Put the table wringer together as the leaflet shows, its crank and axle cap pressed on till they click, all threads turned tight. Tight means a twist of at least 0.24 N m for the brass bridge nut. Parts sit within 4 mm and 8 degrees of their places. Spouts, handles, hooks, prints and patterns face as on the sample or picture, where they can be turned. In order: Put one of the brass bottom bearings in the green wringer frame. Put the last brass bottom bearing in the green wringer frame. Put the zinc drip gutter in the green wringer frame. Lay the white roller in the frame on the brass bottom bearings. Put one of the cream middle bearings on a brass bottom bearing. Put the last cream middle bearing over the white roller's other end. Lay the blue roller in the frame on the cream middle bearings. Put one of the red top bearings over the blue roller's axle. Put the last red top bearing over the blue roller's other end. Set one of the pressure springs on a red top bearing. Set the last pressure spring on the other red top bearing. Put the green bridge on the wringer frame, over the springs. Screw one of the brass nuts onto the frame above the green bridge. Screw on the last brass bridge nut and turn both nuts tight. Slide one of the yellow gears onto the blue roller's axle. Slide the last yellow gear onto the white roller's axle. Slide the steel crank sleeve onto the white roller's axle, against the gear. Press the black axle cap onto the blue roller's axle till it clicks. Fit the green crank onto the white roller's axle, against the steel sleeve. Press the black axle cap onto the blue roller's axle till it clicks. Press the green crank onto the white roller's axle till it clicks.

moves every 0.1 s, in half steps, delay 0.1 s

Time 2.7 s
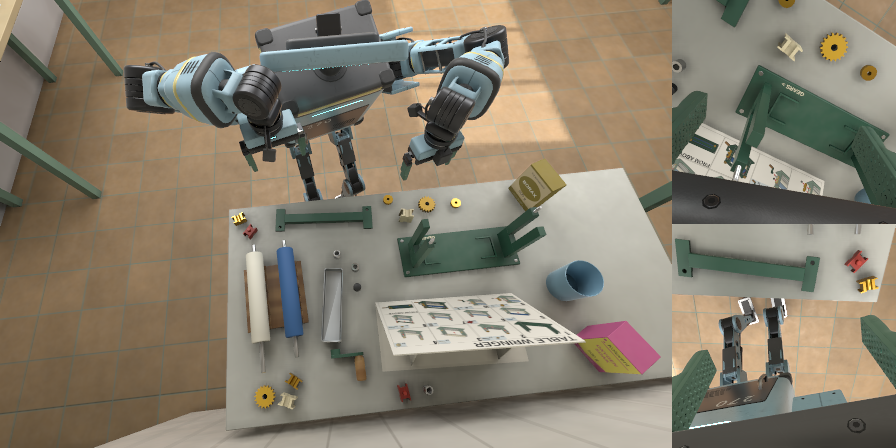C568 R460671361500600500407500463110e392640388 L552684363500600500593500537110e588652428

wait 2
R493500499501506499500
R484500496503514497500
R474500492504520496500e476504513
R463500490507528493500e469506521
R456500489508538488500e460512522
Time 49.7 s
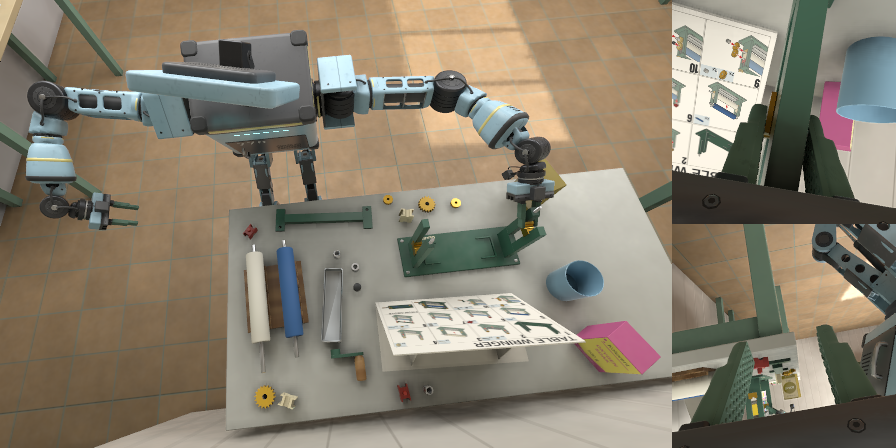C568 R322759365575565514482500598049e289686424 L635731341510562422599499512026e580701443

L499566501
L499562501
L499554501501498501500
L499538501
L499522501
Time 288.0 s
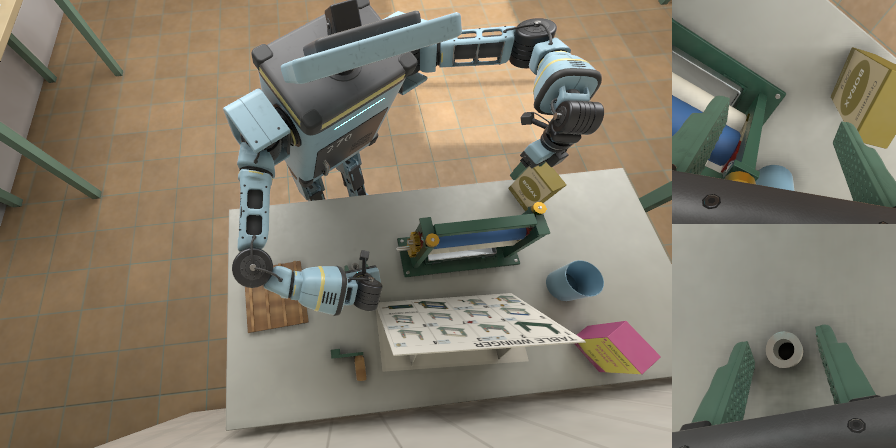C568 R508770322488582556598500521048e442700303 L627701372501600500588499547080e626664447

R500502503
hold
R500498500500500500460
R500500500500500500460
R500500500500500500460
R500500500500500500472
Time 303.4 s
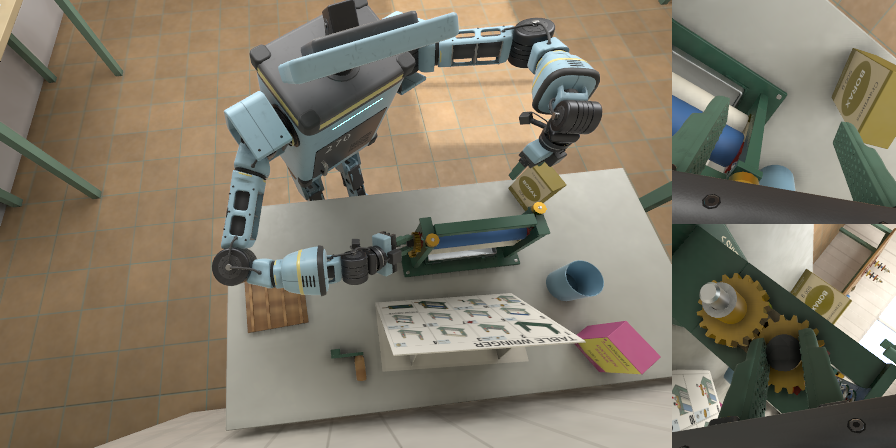C568 R548733331578543546491436576024e429708306 L626701372501600500588499547080e626664447

R497500500
R492500500
R487500499
hold
hold
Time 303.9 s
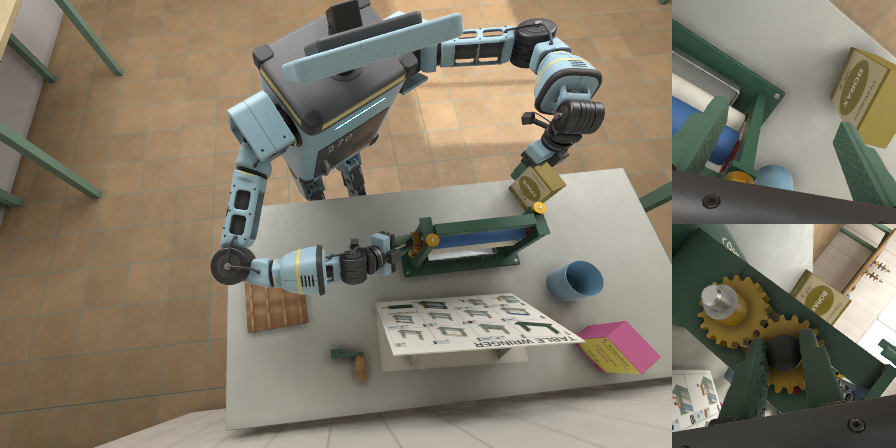C568 R547733331578543546491436576024e427708307 L627701372501600500588499547080e626664448

hold
R503500500
R507500501
R507500501
R506500500500500500510
hold
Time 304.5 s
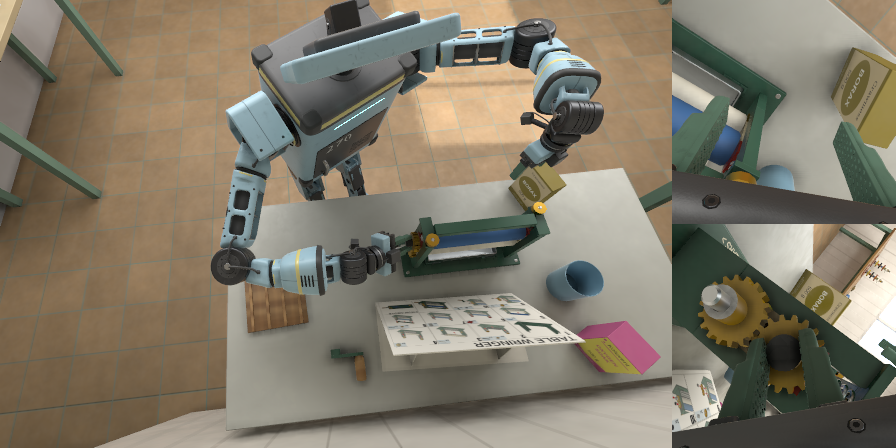C568 R548733331577544546491436576024e428708307 L627701372501600500588499547080e626664447

hold
hold
hold
hold
R477500498 L496488507
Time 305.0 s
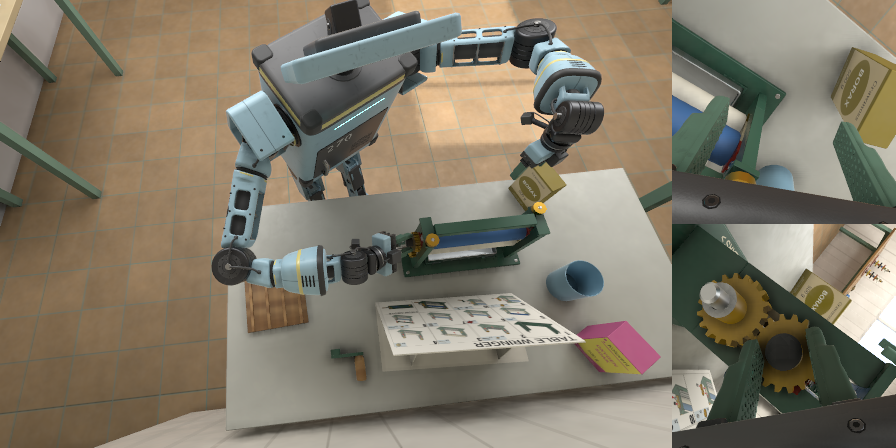C568 R548733331577543546491436576034e428708307 L627701372501600500588499547080e626664447

R450502492502502504500 L488482516
R431504471503508517500 L475510529
R428508448507514531500 L467552541
R434512430507518537500e460454501 L469576542e509528549
R445518415507520537500e473460499 L471580539500500503500e507526545
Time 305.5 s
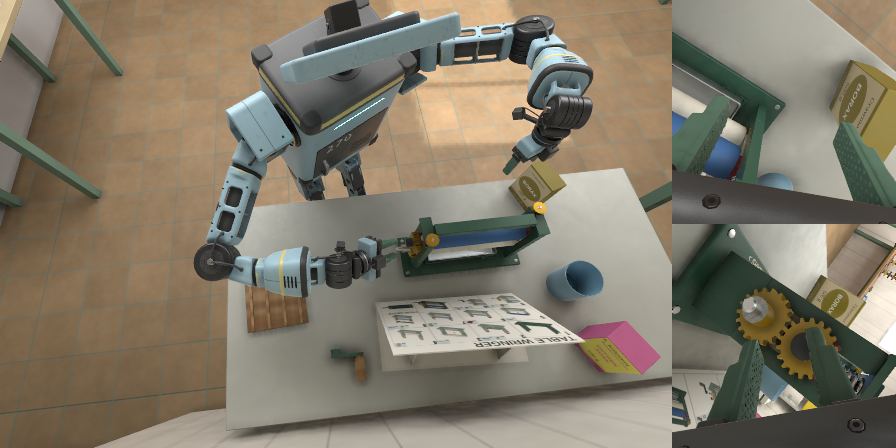C568 R533734323573554542507433574034e416700308 L622707379501600500588499547080e628667456

R453522409505522535500 L473572535
R459528409505522535500 L477562530
R458530411504524534500 L481544523
R454534415502524532500 L486528517
R451532421502524530500 L492514509
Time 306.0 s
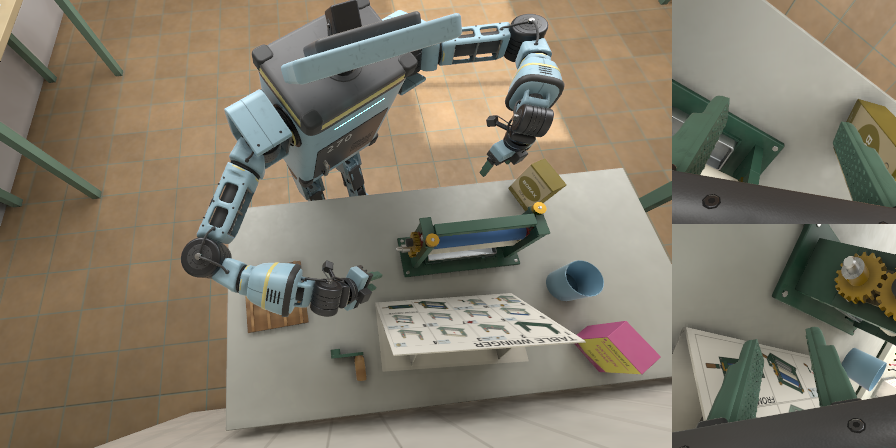C568 R520742299560574531543437565034e414695308 L616723387501600500588499547080e629673463

R453528431502522527500
R465520450501518520500
R476512467499512513500
R488504483499506507500
hold
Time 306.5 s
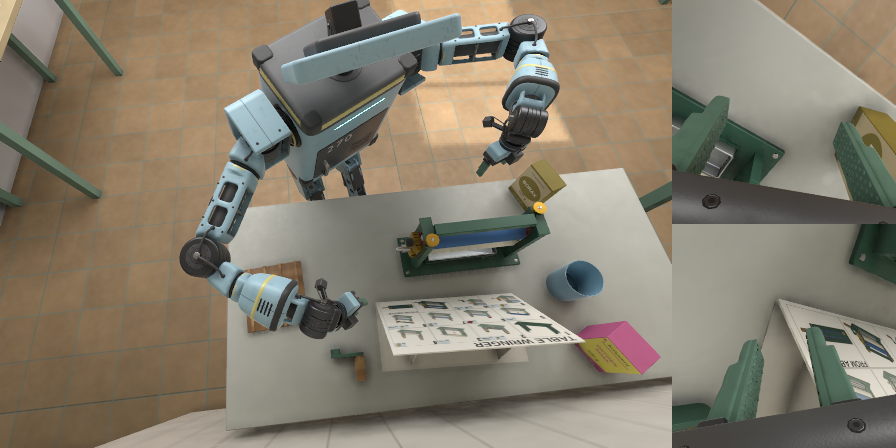C568 R510747285550584523564447555034e415694307 L615724388500600500588500547080e629673464

hold
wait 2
L500498500
R500496500 L501496501
Re496504496 Le504508501
Re494512492 L500498500e507518498
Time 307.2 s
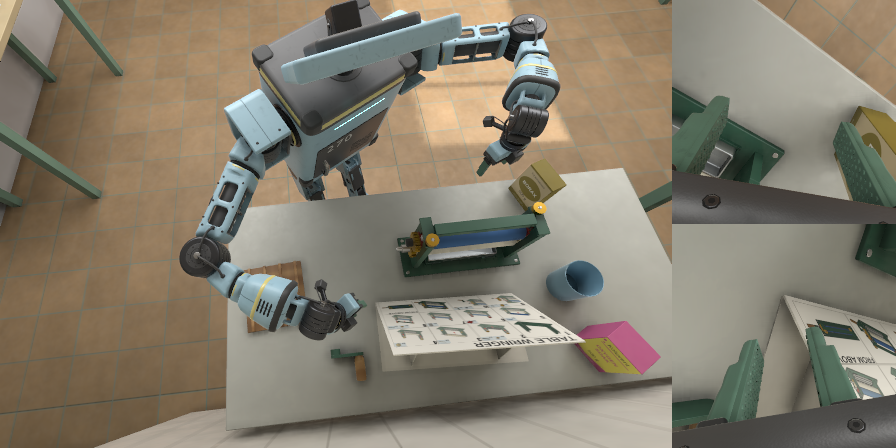C568 R510746284549584523565447555034e414694307 L615724388501600500588499547080e629673464

R500502500500500500500e493524490 Le510528495
Re491524492 L501492499499500499500e510528495
Re494530492 Le511534494
Re494532492 Le510534493
R500496500e496534493 Le508534491
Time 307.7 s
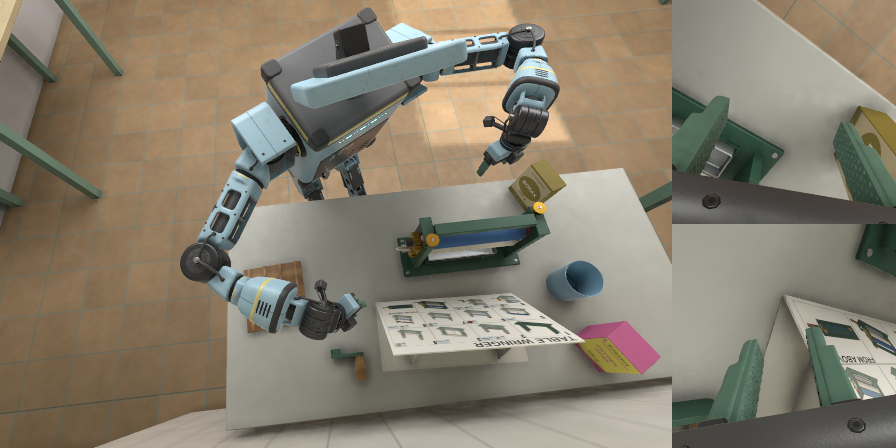C568 R510747284549584523565447555034e413701304 L615724388500600500588500547080e632682462

R499500501e498532493 L500500500e507532493
Re498528493 Le505526491
R500502500e500524494 L500502500e504524493
Re501518496 Le504518493
R500500500 L500502500
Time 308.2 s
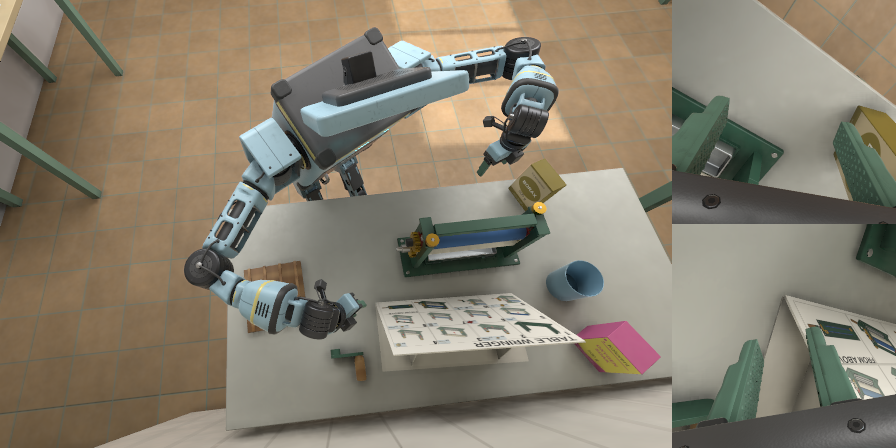C568 R510747284550584522565447555034e412708303 L615724388500600500588500547080e633689460

L500504500
hold
hold
hold
hold
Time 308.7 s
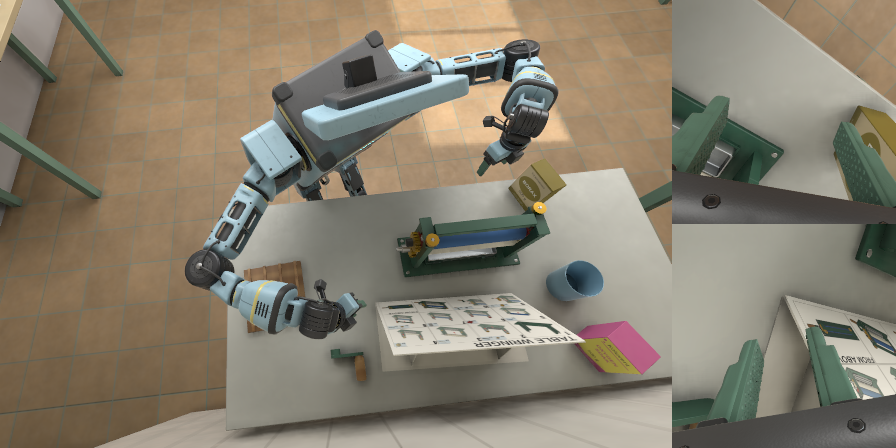C568 R510747284550584523565447555034e412709303 L615724388500600500588500547080e633689460

R488506478505508513518
R476512453511516527500
R465512432512522536500
R458514416513528545500
R455516411510532548500
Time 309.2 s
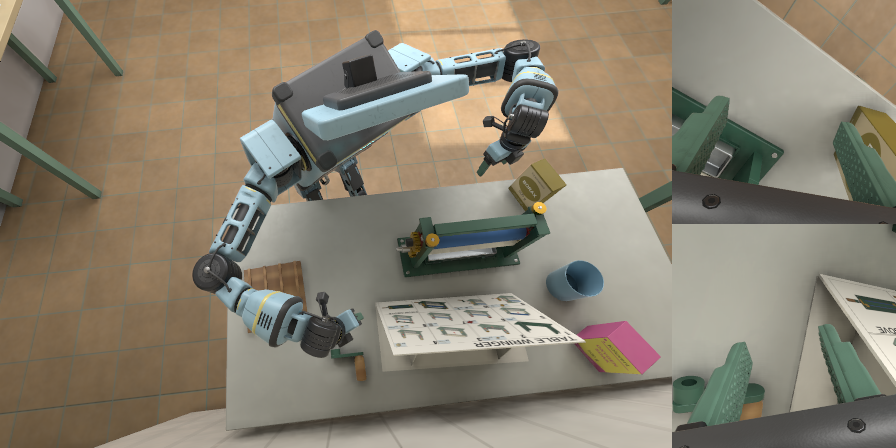C568 R502749271531592524584462539052e421708299 L615724388500600500588500547080e633689460

R456522415507532548500
R460534429504530545500
R466544446503528541500
R477544472499522530500
R489536495498514520500
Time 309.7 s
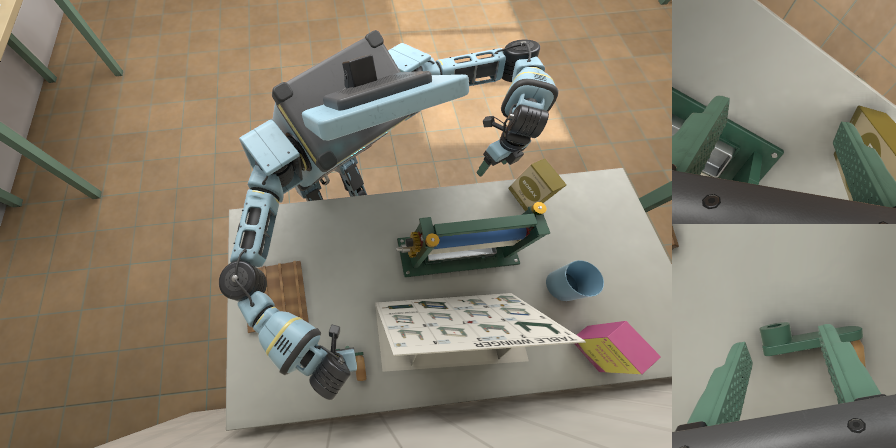C568 R493758254501597525599495513052e437707295 L615724388500600500588500547080e633689460

R497520503499506510500
R500506500499502504500
R500502500
hold
R499504501
